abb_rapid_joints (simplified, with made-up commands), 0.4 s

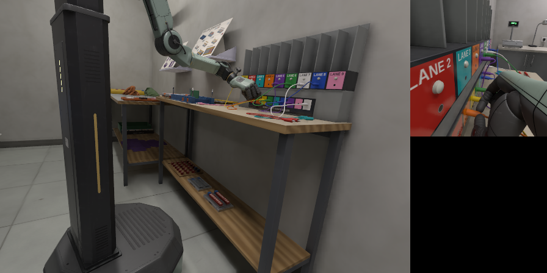R joints 5 16 68 -56 -71 126, 652 -226 899, 50 -30 -82, -31 -94 15, 0, tips 19 43 128, 25 66 132, 8 54 76, -13 52 67. Torso joints 791. Base. Camera -310 -827 934, 69 69 -23, 72 -69 7
MoveAbsJ [4.7,16.1,68.3,-55.9,-71.0,125.9], v10, fine, tool0;
g_MoveTo 0.0;
Set_thumb [19.3,42.8,128.3];
Set_index [24.5,65.9,132.0];
Set_middle [7.9,53.7,75.9];
Set_ring [-13.3,52.0,67.5];
Set_torso [791.2];
Set_base [0.0,0.0,0.0];

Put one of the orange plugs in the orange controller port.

MoveAbsJ [5.3,12.8,74.7,-53.6,-69.8,121.0], v80, fine, tool0;
Set_thumb [19.1,43.8,128.3];
Set_index [24.5,65.0,132.0];
Set_middle [7.9,53.6,76.3];
Set_ring [-13.3,52.1,67.4];
Set_base [0.1,0.0,0.0];
